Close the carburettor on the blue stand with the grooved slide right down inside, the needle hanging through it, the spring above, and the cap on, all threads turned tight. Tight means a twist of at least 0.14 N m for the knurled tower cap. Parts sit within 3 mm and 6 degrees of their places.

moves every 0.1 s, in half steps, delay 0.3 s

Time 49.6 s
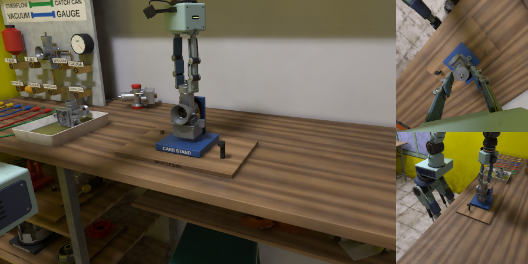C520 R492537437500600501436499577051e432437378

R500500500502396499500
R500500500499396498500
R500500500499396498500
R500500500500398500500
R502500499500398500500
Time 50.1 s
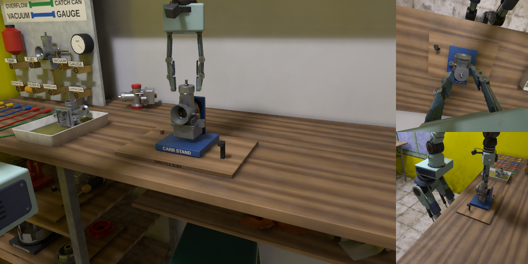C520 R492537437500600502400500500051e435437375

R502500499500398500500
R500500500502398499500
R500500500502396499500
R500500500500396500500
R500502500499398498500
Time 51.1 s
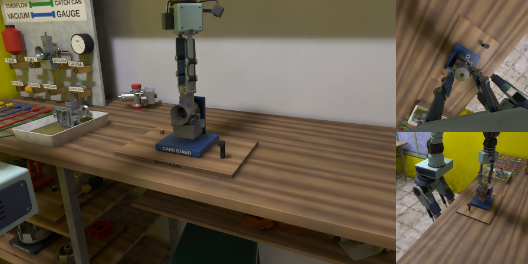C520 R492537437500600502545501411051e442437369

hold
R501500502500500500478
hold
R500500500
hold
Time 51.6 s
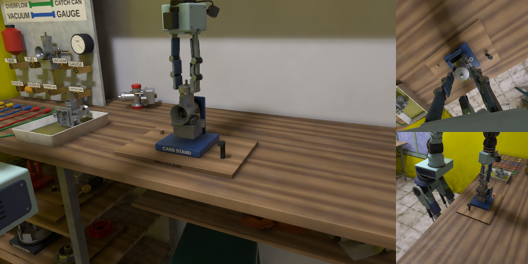C520 R492537437500600501571501429051e443438368

hold
hold
hold
hold
R500500500500526500500
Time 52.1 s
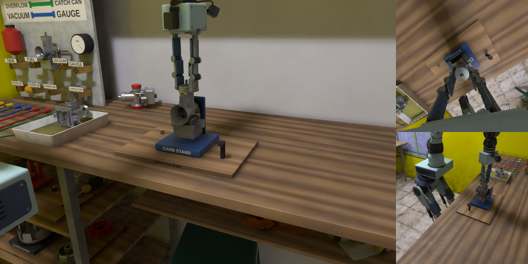C520 R492537437500600501571501430039e443438368

R500500500500556500500
R500500500500580500500
R500500500501594502500
R500500500501602502500
R500500500500604500500
R500500500500604500500
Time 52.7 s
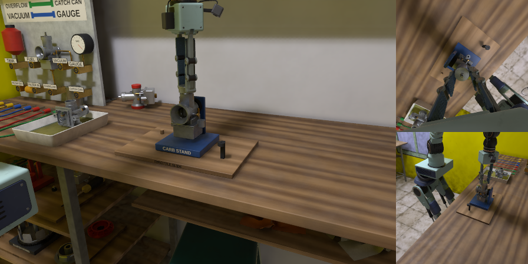C520 R492537437500600501533501406039e442437369

R500500500501602502500
R500500500501602502500
R498500501501604502500
R498500501500604500500
R498500501499604503500
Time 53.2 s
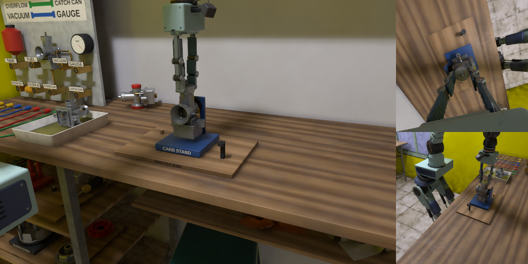C520 R492537437500600502441501419039e438437372

R498500501501606502500
R498500501501606502500
R498500501499604503500
R498500501499602503500
R498500501501604502500
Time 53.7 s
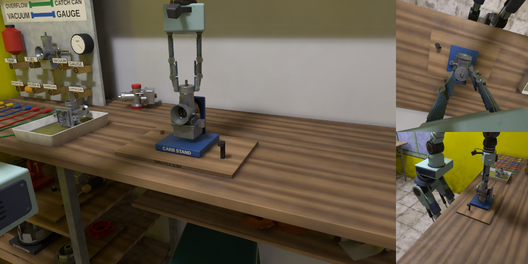C520 R492537437501600502400500504039e435437375

R498500501501604502500
R498500501501604504500
R498500501501604504500
R498500501501604504500
R498500501501604502500
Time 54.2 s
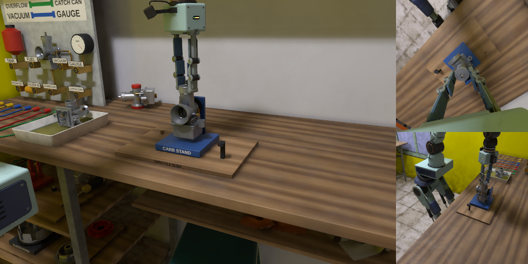C520 R492537437501600501447500585039e432437379

R498500501501604502500
R498500501501602502500
R498500501501604502500
R498500501501598502500
R498500501501574502500
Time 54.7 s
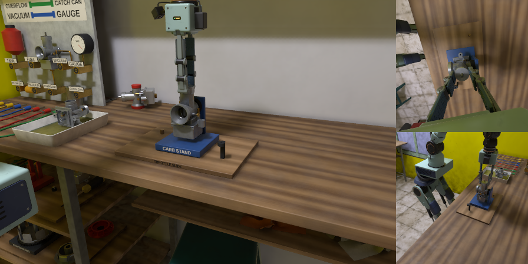C520 R493537437500600501540499591039e429438382

R498500501500548500500
R498500501500536500500
R498500501501534502500
R498500501501534502500
R498500501501538502500
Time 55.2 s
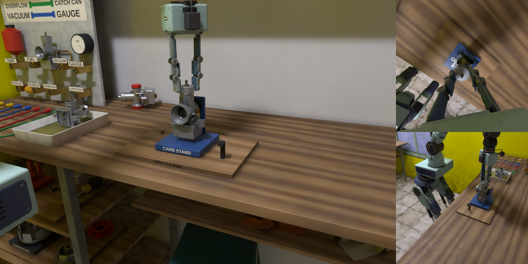C520 R492537436500600501590499544039e426438385

R498500501501562502500
R498500501499588503500e484508522
R498500501499602503500
R498500501499602504500
R498500501501586504500
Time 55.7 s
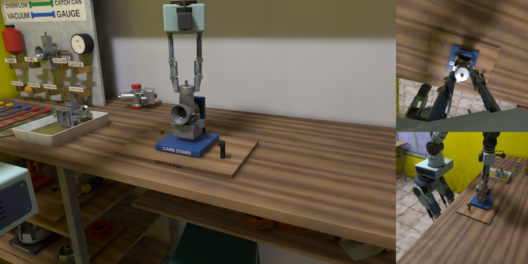C520 R492537436501600502600499499039e424439387

R498500501501566502512
R498500501501538502500
hold
R502500499501502502500
hold
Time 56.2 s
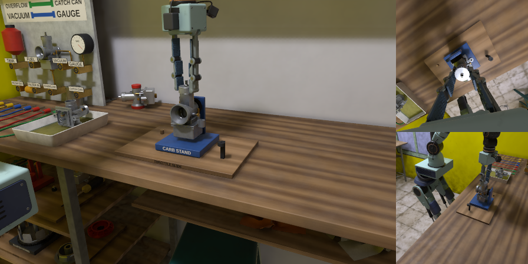C520 R492537437501600501571500430044e420441392

hold
hold
R500500500500474500500
R500500500500446500500
R500500500502420499500
R500500500501404497500
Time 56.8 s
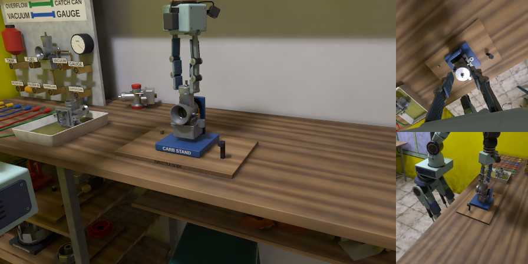C520 R492537437500600501569501428051e420441392

R500500500501400497500
R500500500500398500500
R502500499500396500500
R502498499502396499500
R500498500502396499500
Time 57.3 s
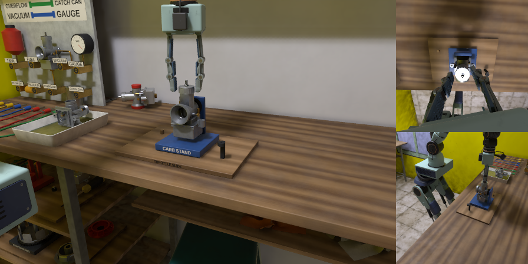C520 R492537437500600502600500494051e423439388

R500500500501398497500
R500502500501396497500
R498500501500396500500
R500500500500396500500
R500500500500396500500
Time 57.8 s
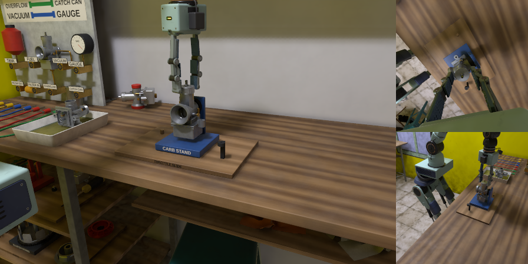C520 R492537437500600502561499579051e427438384

R499500498502398499500
R500500500501398497500
R500500500499398498500
R500500500500396500500
R500500500500396500500
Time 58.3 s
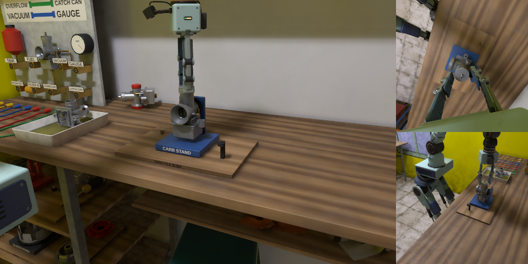C520 R492537437500600501478498598051e431437380

R502500499499398498500
R500500500502396499500
R500500500502398499500
R499500498500398500500
R500500500499396498500
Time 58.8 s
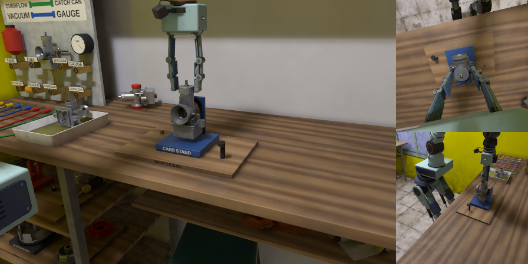C520 R492537437500600501404500528051e434437377

R500500500499396498500
R500500500500396500500
R500500500500396500500
R502500499502396499500
R500500500502398499500
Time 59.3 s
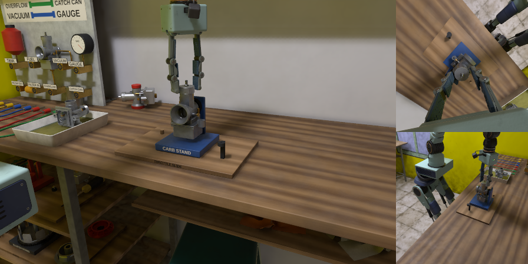C520 R492537437500600501422501437051e437437374

R500500500500396500500
R500502500499396498500
R500502500499398498500
R500500500500414500500
R500500500500434500500
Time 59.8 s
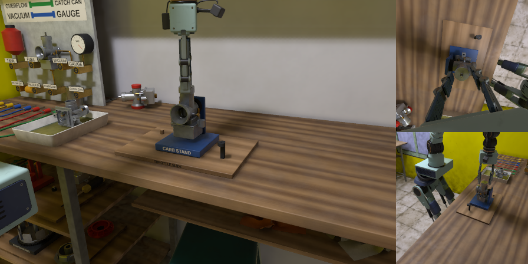C520 R492537437500600502508502400051e441437371

R500500500500462500500
hold
hold
R500500500500502500478
hold
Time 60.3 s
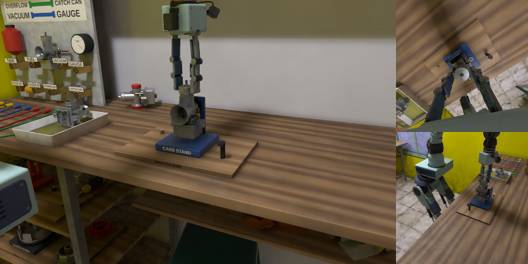C520 R492537437500600501570501429051e443438368

hold
hold
hold
hold
hold
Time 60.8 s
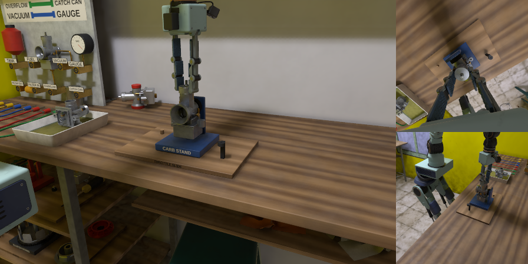C520 R492537437500600501571501429040e443438368

hold
R500500500500526500500
R500500500500554500500
R500500500500578500500
R500500500500596500500
R500500500501602502500
